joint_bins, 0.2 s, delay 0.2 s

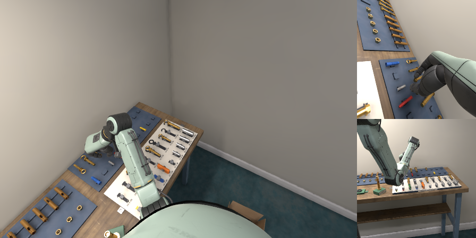R joints -44 19 105 33 -99 -58, 383 456 91, 12 9 -99, -39 92 4, 9, tips 19 36 149, 21 76 150, 8 52 90, -13 49 79. Torso joints 663. Base. Camera 105 21 790, 63 18 -76, 27 -96 0

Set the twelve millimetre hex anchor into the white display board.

125 150 88 135 121 88 21 128 128 128 128 128 128 128 128 128 128 128 128 128 128 128 128
